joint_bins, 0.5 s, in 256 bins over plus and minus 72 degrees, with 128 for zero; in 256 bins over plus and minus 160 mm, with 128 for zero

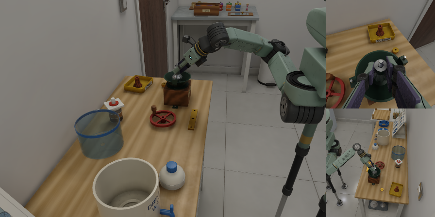R joints 92 96 -58 128 -106 93 63, 658 -244 161, 61 -36 -71, -49 -87 1, 22. Torso joints 537. Base. Camera 573 771 623, 13 -83 -55, -99 -13 -5

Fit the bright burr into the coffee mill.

129 125 123 132 124 126 130 28 128 128 128 128
